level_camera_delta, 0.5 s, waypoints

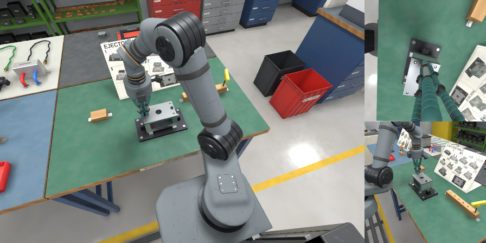R -174 618 480, -5 100 -1, -98 -5 21, 12. Base. Camera 748, 0 82 57, 100 0 0

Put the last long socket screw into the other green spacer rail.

R500502500500567495496 B500500500
